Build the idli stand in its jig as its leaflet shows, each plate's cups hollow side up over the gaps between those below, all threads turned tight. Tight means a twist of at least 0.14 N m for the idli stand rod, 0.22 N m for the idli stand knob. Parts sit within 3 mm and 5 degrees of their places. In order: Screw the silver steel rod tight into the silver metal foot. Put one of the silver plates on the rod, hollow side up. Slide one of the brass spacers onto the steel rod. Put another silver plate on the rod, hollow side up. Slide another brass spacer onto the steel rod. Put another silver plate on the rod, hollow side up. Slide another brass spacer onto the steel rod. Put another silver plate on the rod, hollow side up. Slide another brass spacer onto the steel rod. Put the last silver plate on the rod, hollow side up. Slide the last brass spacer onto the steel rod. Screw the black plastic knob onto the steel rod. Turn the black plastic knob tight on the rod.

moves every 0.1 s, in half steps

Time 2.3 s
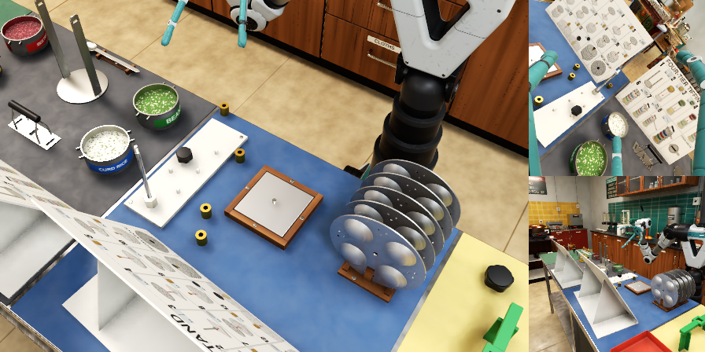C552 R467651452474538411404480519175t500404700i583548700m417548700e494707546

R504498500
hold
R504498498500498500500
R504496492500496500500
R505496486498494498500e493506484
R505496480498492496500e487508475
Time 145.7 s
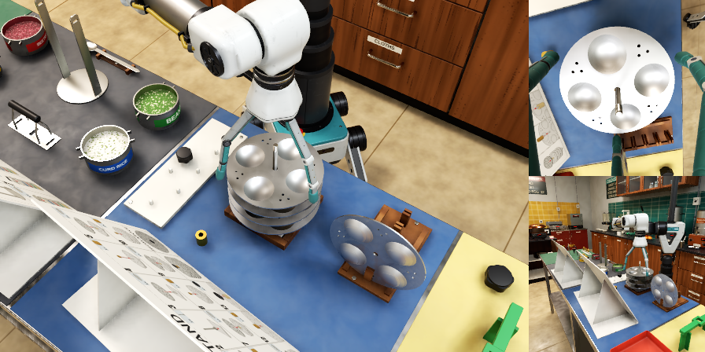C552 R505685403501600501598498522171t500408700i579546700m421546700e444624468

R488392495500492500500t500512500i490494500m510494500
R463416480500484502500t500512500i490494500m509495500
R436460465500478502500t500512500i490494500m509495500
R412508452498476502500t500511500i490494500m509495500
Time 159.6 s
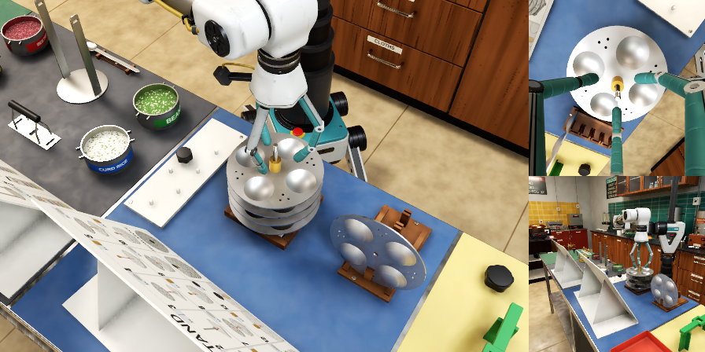C552 R506678403500600500557501582063t500461699i533519699m467519699e446620467

R553416483479500515500t500484500i515508500m485509500
R579444474471500523500t500484500i515509500m485509500
R598472465463500526500t500484500i514509500m485508500
R606484461459500528500t500484500i514509500m485508500
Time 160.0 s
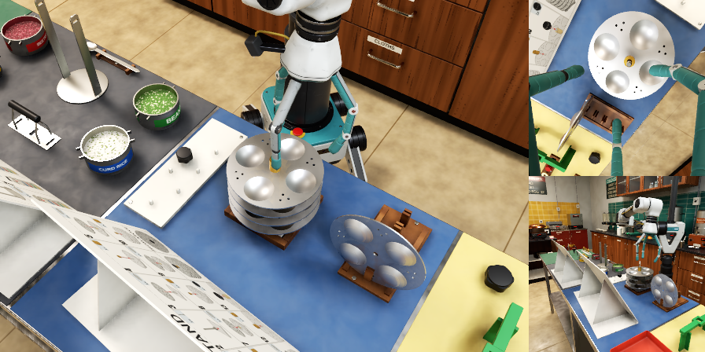C552 R514668398492599488556514582103t500442699i550529699m450529700e457612465

R606490461457500528500t500484501i514508500m486508500e603464483
R606490461457500528500t500484501i515508500m486508500
R604492459457500528500t500484500i515508500m486508500
R604496461457500528500t500484500i514508500m486508500
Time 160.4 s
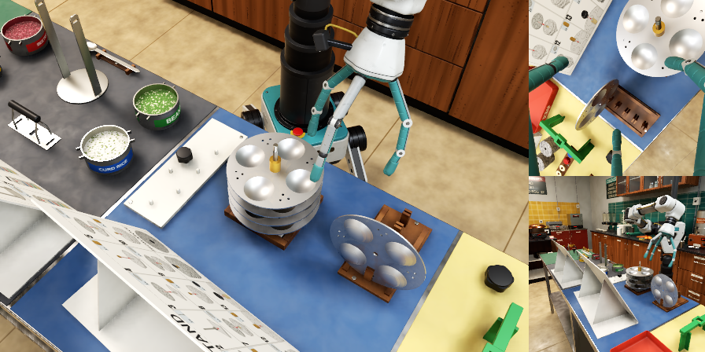C552 R530666390476591466551542575149t500419700i570540700m431540700e475607462

R598500463459498528500t500488500i511506500m489507500
R592504464459498528500
R578516468459498528500i502501500m498501500
R563528471457498528500
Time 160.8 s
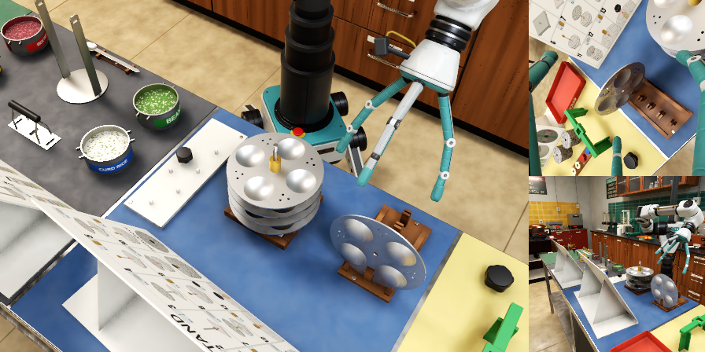C552 R546666381461574445541568561175t500404700i584548700m417548700e495606462

R547542474457498528500
R533554478457498528500
R519568481457500528500
R509576484457500528500
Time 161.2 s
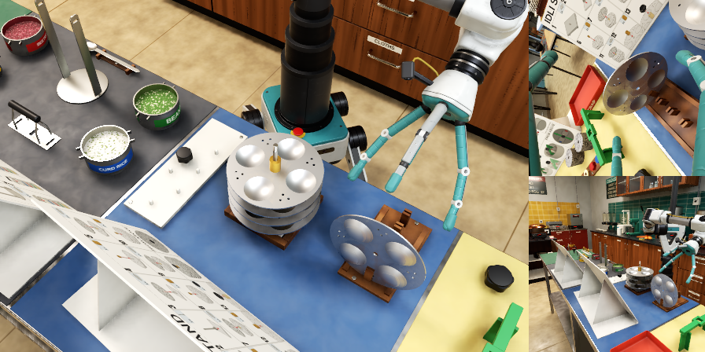C552 R551671376452554431530584545175t500404700i584548700m417548700e508611462

R501584488459500528500
R495588488459498528500
R493590488459498528500
R491588488459498528500
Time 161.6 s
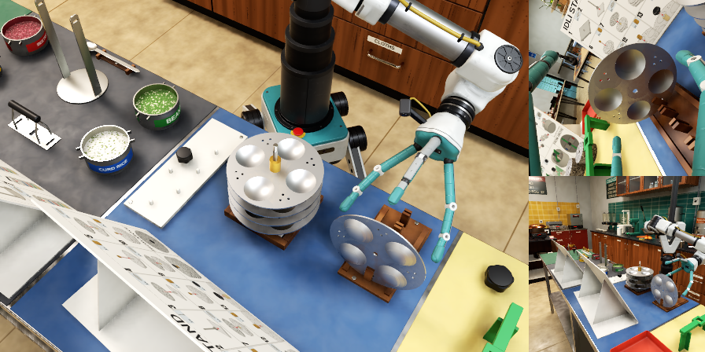C552 R550686372445525420513597521175t500404700i584548700m417548700e519623462

R492580490463498524500
R494566492467500520500
R496540496477500513500
R500520500
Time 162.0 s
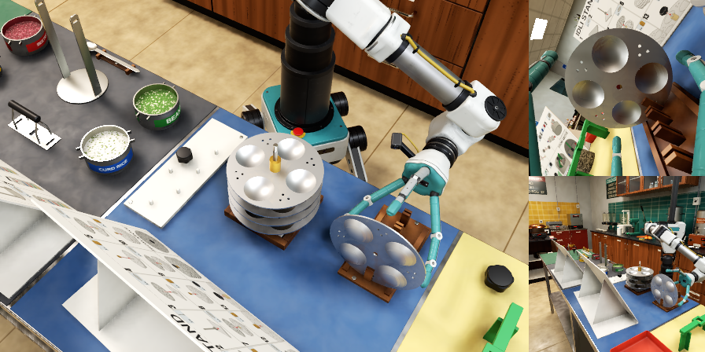C552 R549696370443502418501600502175t500404700i584548700m417548700e528639465

hold
hold
hold
R492496490502500500500
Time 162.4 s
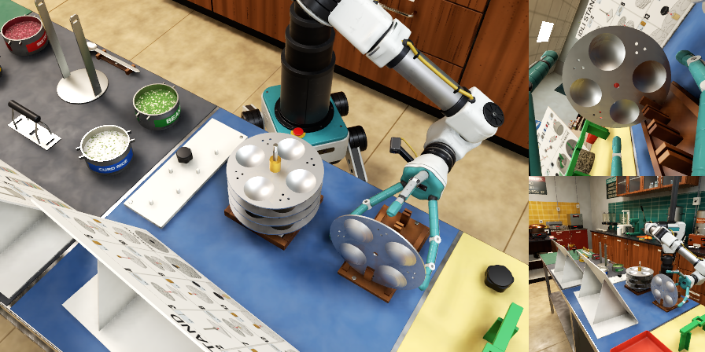C552 R549697369443500418500600500175t500404700i584548700m417548700e528641465

R483494477504500498500
R475494469
R477496471
R485498481
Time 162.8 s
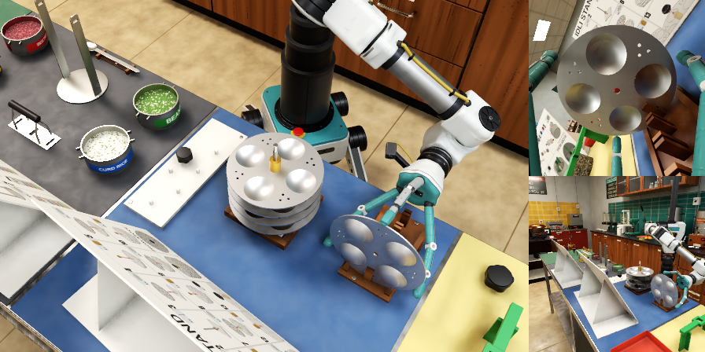C552 R546697365443502418501600502175t500404700i584548700m417548700e526641464

hold
R498496498
Rt500502500i498499500m502499500
Rt500505500i496498500m504498500
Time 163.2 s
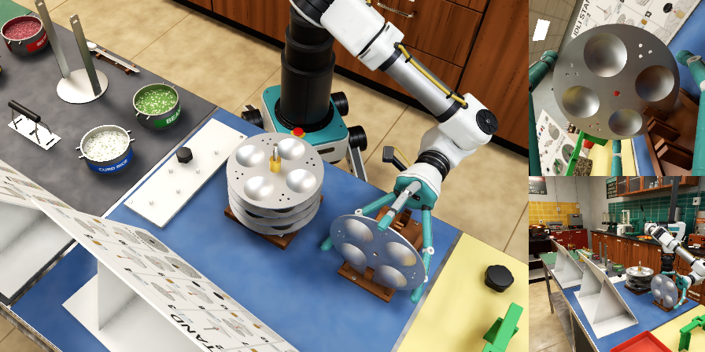C552 R545697364443502418501600502175t500404700i583548700m417548700e526641464

Ri496498500
Rt500504500i496498500m503498500
Rt500498500i496498500m503498500
Ri496498500m503498500
Rt500502500i499499500m501500500
Rt500517503i482490504m518490504
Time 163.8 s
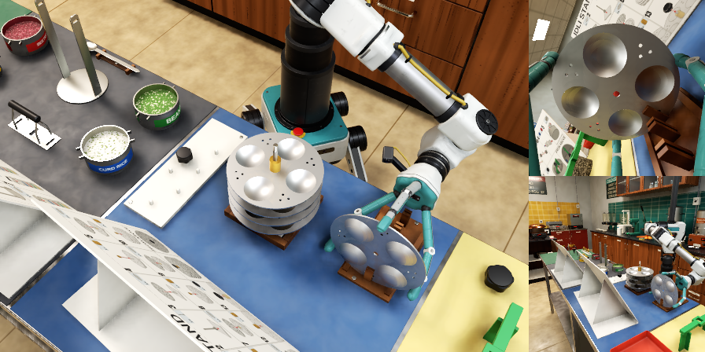C552 R545697363443502418501600502168t500406700i577544699m422544700e526641464

Rt500532505i462479506m537479506
Rt500540505i448470503m551470504
hold
Ri449470503m551470503
Ri450471503m551471503
Rm550471503
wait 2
R502476504
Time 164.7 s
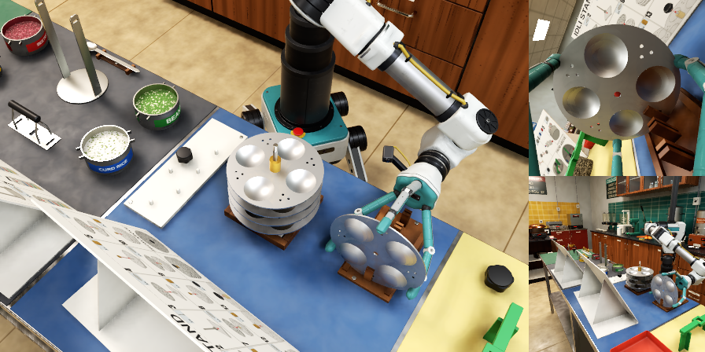C552 R545697363443502418501600502162t500412700i575544700m425544700e526641464

R502452504
R502426502500500500500
R500412504504500498500
R500408506514500491500
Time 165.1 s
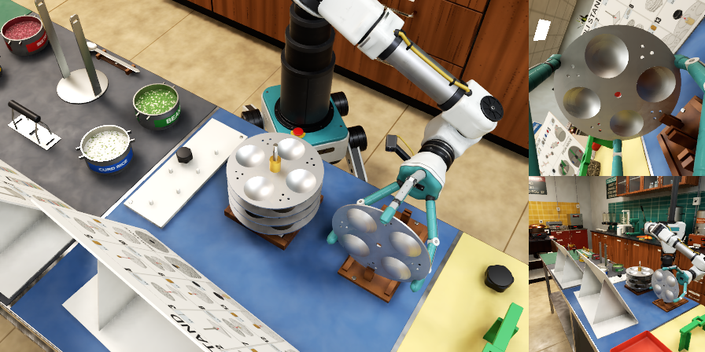C552 R545689363444502417501600502162t500413700i575545700m425545700e523633463

R502410506525500483500i449471504m550471504
R504412508533500478500
R502418508537498476500e442416497
R499426512539498474500
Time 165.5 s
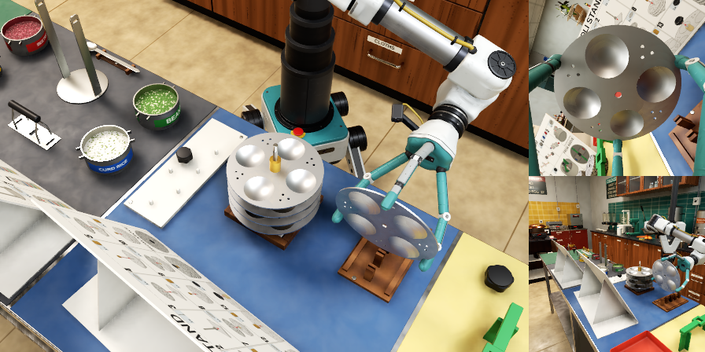C552 R545675364445522419512598519162t500414700i575545700m425545700e515618462

R491434516539498474500
R483442521539498474500
R473452527539498474500
R464462534541498474500t500535504i449471503m551472503
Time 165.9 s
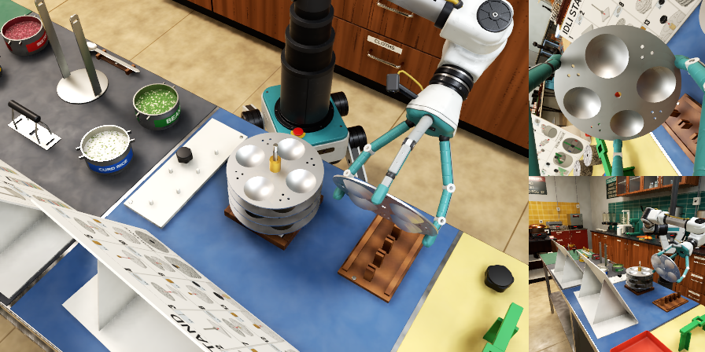C552 R543668367451547427525588540162t500414700i575545700m425545700e502608462

R456470540541500474500
R448478546539500474500
R442484549539498474500
R437490551539498474500
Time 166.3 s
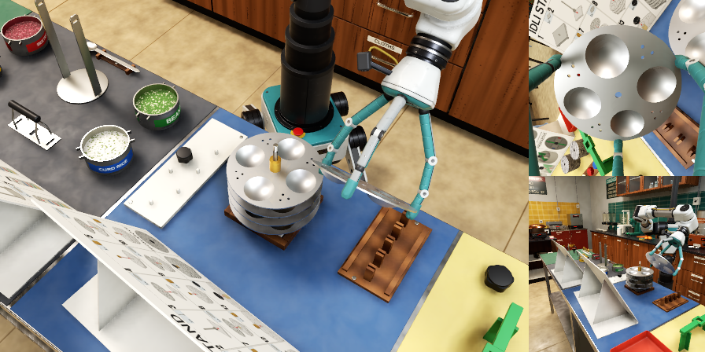C552 R535666375460569440537572559162t500414700i575545700m425546700e486604462

R433492553541498474500
R433492553541500476500i448472504m550471504
R433494553541500476500
R435494551541500474500
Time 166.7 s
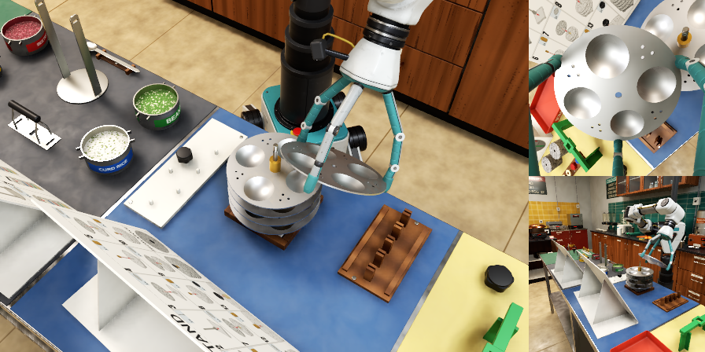C552 R525666384472586458545551573162t500414700i575546700m425546700e470605463

R433496551541500474500
R433496551539498474500
R433496551539498474500
R433498551539498474500
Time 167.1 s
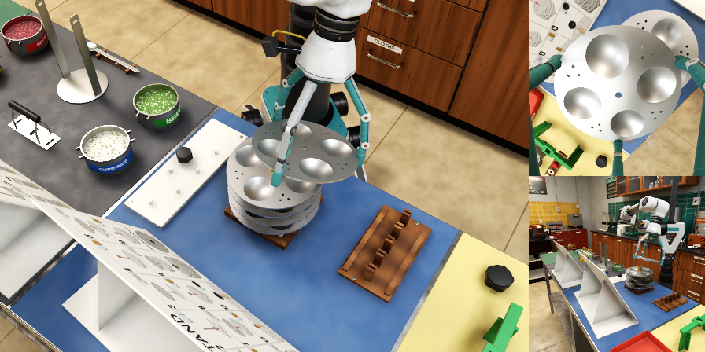C552 R515667394486597478551526582162t500414700i575546700m425546700e457609466

R436500549539500476500
R448512540533500482500m551472504
R463522530523500487500e470522507
R481534519514500493500
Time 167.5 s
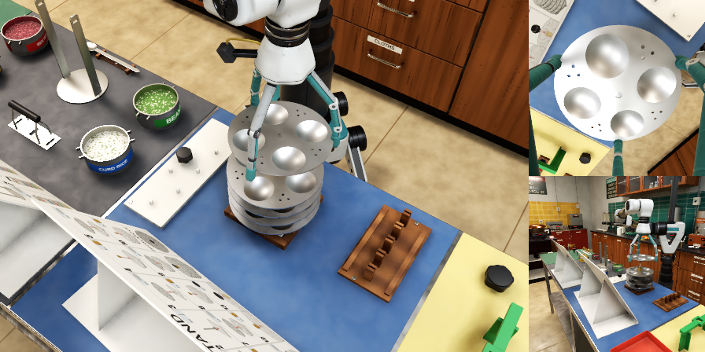C552 R506669401498600497552503585162t500414700i575546700m425546700e448614468

R491534512
R500524506i448473504m551472504
hold
hold
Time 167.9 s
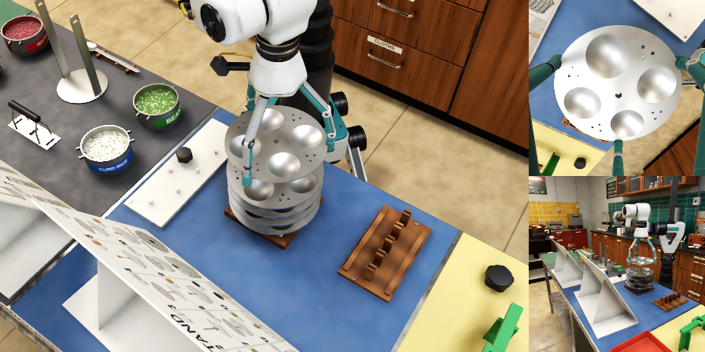C552 R505674402500600500552500585162t500414700i575546700m425546700e446616468

hold
hold
R500498502502498498500
Ri448472503m552473503
R500500502
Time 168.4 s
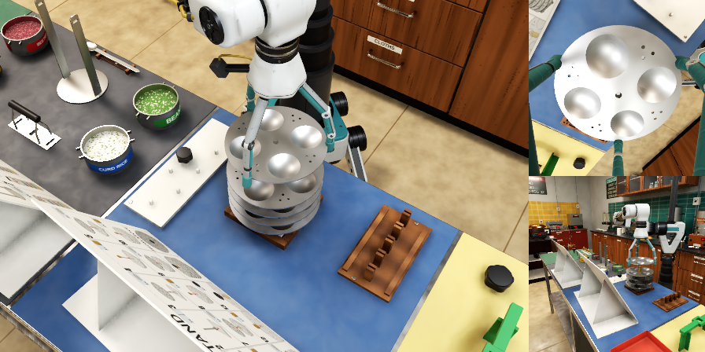C552 R505674402500600501552499586162t500415700i575546700m425546700e446616468

R500502502502500498500
R500502502
R502504502
R502506504
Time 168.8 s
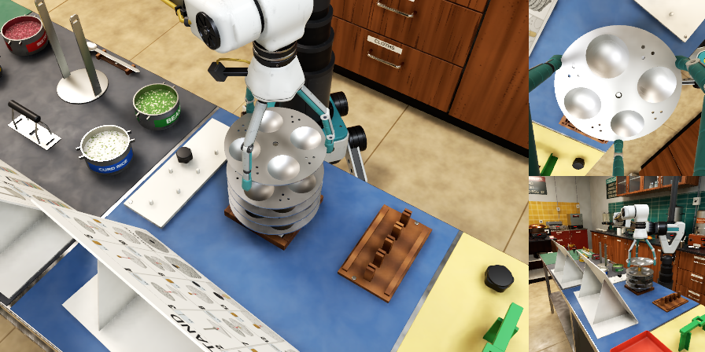C552 R505675402501600502552497586162t500415700i575546700m425547700e446617468

R502508504
hold
hold
hold
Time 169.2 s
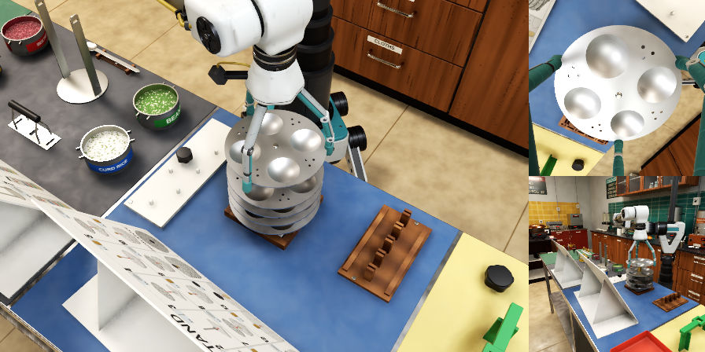C552 R505677402501600502552497586162t500415700i575546700m425547700e446618468

hold
R502498504
hold
R502500502
R502504502i447473504m552473504
R502510502
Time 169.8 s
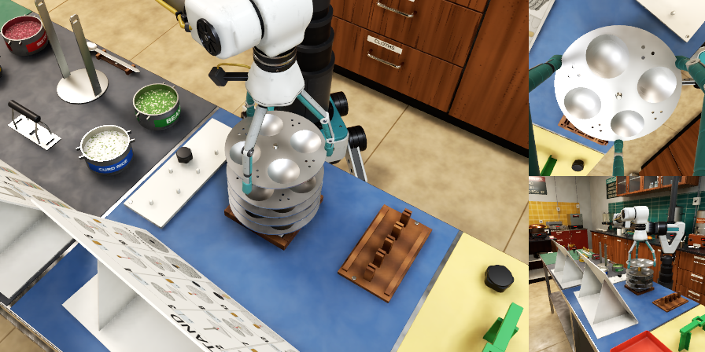C552 R505678402501600502552497586162t500415700i575547700m425547700e446618468

R502516504
R502512504
hold
hold
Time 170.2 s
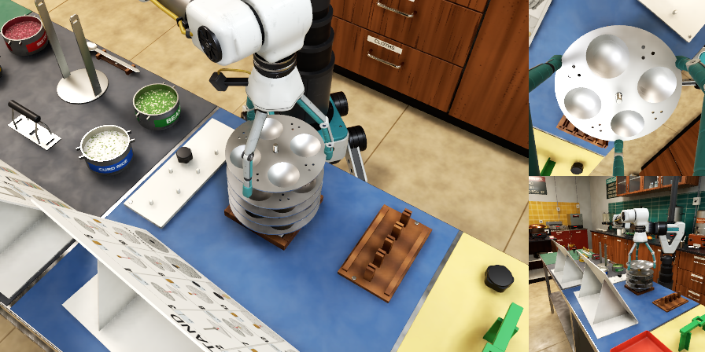C552 R505680402501600502552497586162t500415700i575547700m425547700e446619468

hold
R502508502
R502518502
R500526502
R500524504
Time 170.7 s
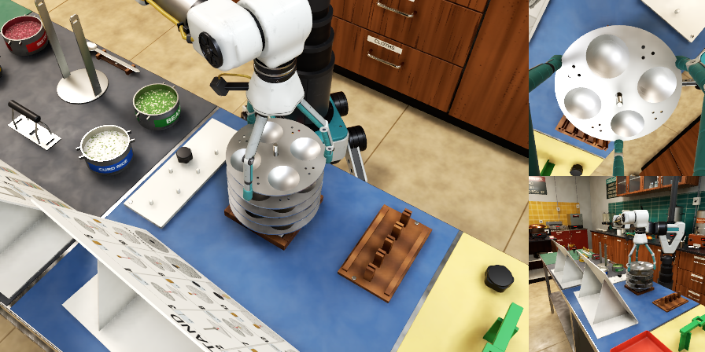C552 R505683402501600502552497586162t500415700i575547700m425547700e445620467

R500516504
Rt501533504i447474503
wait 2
R502500502t500516503i473487505m527487505
Rt500499500i500500501m500500501
Ri501500500m499500500
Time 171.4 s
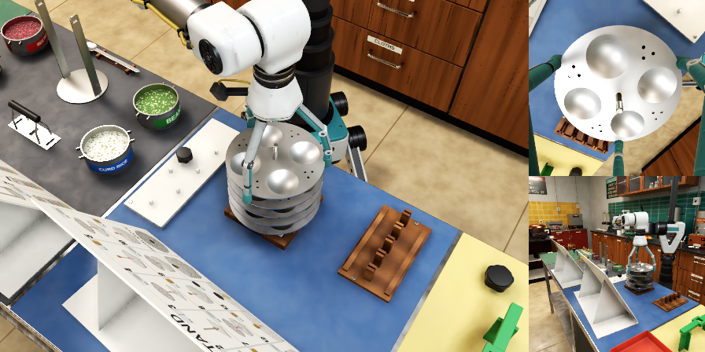C552 R505685402501600502552497586164t500414700i576548699m424548700e445621467

Rt500499500i501500500m499500500
Rt500499500i500500501m500500501
Rt500498501i501501501m499501501
Rt500492500i504501500m496501500
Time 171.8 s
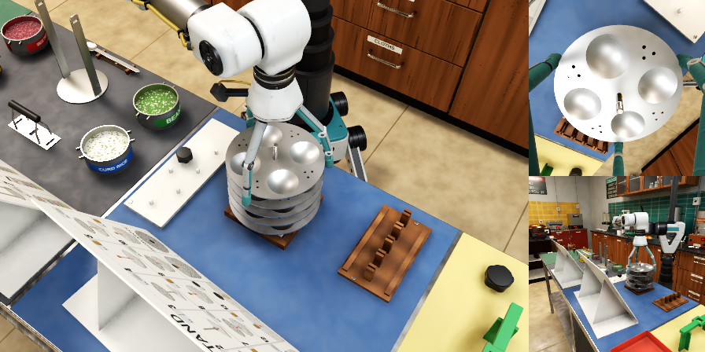C552 R505685402501600502552497586170t500411700i579549700m421549700e445621467

Ri504500500m496500500
Ri503499500
Rm499499500
R502484504
R502464504
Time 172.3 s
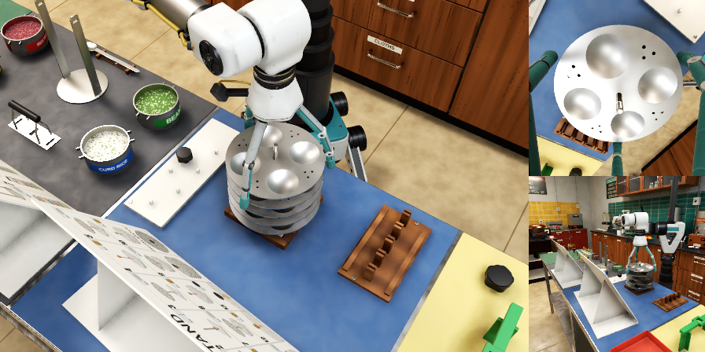C552 R505685402501600502552497586175t500404700i583549700m417549700e445621467

R502432502498498500500t500505500i496497500m504497500
R500404502498496500500t500511500i491494500m509494500
R478402499496492500500t500511500i490494500m509494500
R438428493494488498500t500511500i491494500m509495500
